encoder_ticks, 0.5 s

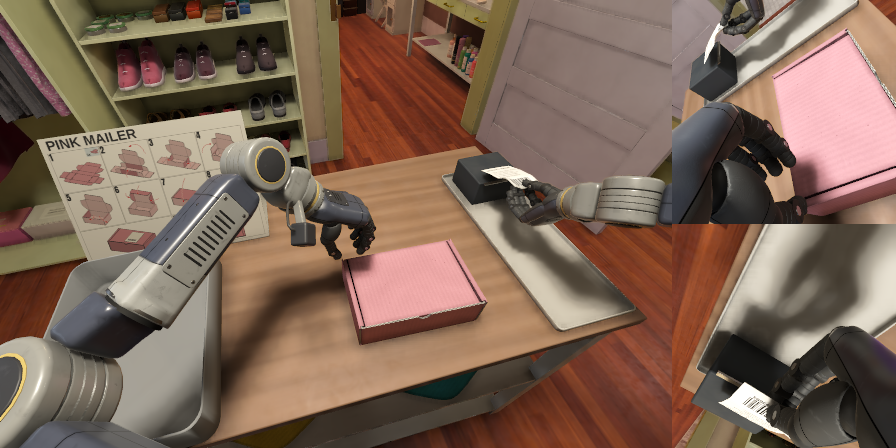R joints 61 100 -109 105 47 -43 -107, 597 -298 122, 99 -4 -11, -11 1 -99, 0, tips 15 40 124, 21 52 126, 4 52 126, -13 47 121, -27 49 109. L joints 47 88 -77 88 111 -74 -40, 489 123 150, -1 0 -100, -18 98 0, 26, tips 15 -27 124, 21 -67 125, 4 -67 125, -13 -68 121, -28 -70 109. Torso joints 509. Base. Camera 154 183 584, 68 -8 -73, -18 -98 -5
2743,3180,811,3245,2579,1558,828,0,15,40,124,21,52,126,4,52,126,-13,47,121,-27,49,109,2582,3045,1167,3045,3309,1210,1589,26,15,-27,124,21,-67,125,4,-67,125,-13,-68,121,-28,-70,109,509,0,0,2048

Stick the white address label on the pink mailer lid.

2673,3184,871,3431,2542,1326,995,0,16,51,122,20,46,124,5,49,124,-13,47,121,-28,49,109,2498,3058,1153,3023,3304,1230,1610,26,15,-26,124,21,-67,125,4,-67,125,-13,-68,121,-28,-70,109,510,0,0,2048
